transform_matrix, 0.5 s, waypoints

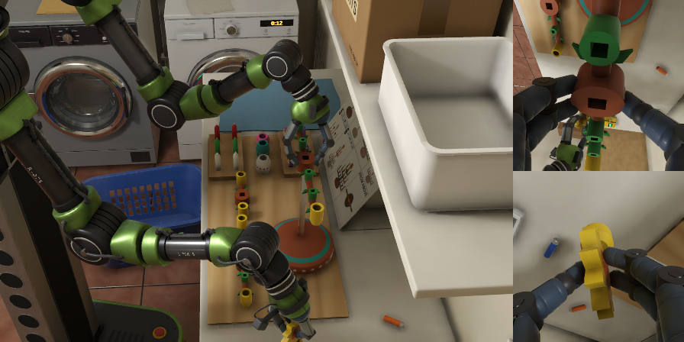R 653 -298 172, 9 13 -99, -82 58 0, 11, tips 0 -15 145, 12 12 146, -12 15 146. L 631 63 324, 1 -43 -90, 98 19 -8, 31, tips 0 24 145, 12 -24 146, -12 -24 146. Base. Camera 707 -1022 1233, -13 74 -66, 99 17 0
right matrix: -0.569 -0.817 0.094 0.653 -0.807 0.577 0.128 -0.298 -0.159 -0.003 -0.987 0.172; gripper: 0.011; thumb: 0.000 -0.015 0.145; index: 0.012 0.012 0.146; middle: -0.012 0.015 0.146
left matrix: -0.206 0.979 0.011 0.631 0.883 0.190 -0.430 0.063 -0.423 -0.079 -0.903 0.324; gripper: 0.031; thumb: 0.000 0.024 0.145; index: 0.012 -0.024 0.146; middle: -0.012 -0.024 0.146
base: 0.000 0.000 0.000

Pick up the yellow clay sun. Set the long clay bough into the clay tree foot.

right gripper: 0.000; thumb: 0.000 0.004 0.137; index: 0.012 -0.005 0.139; middle: -0.012 -0.006 0.137
left matrix: -0.210 0.978 0.002 0.631 0.882 0.190 -0.431 0.063 -0.422 -0.089 -0.902 0.160; gripper: 0.016; thumb: 0.000 0.004 0.138; index: 0.012 -0.008 0.141; middle: -0.012 -0.007 0.141
